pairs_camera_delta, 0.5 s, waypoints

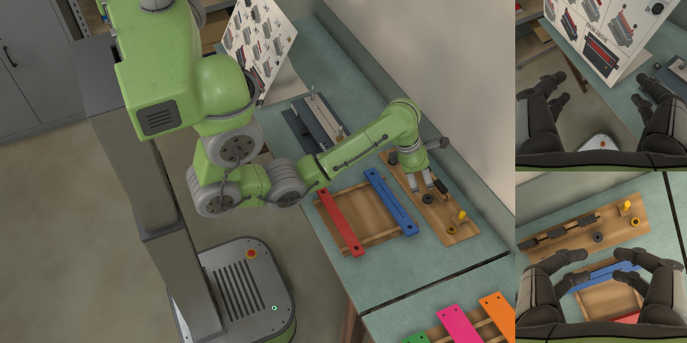R 428 19 1248, 43 55 72, 3 78 -62, 32, tips 18 -24 131, 18 24 131, -18 24 131, -18 -24 131. L -44 -256 1543, 30 -22 93, 94 21 -26, 101, tips 18 59 146, 18 -58 147, -18 -58 146, -18 59 147. Base. Camera 1999, -8 -62 -78

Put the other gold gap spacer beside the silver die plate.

R: position x=+84 y=+106 z=-10 rotation rx=+0.1 ry=+9.4 rz=-6.5 grip=+1 thumb thumb_x=+0 thumb_y=+1 thumb_z=+0 index index_x=+0 index_y=-1 index_z=+0 middle middle_x=+0 middle_y=+0 middle_z=+0 ring ring_x=+0 ring_y=+0 ring_z=+0 | L: position x=+0 y=+0 z=+0 grip=+1 thumb thumb_x=+0 thumb_y=+0 thumb_z=+0 index index_x=+0 index_y=+0 index_z=+0 ring ring_x=+0 ring_y=+0 ring_z=+0
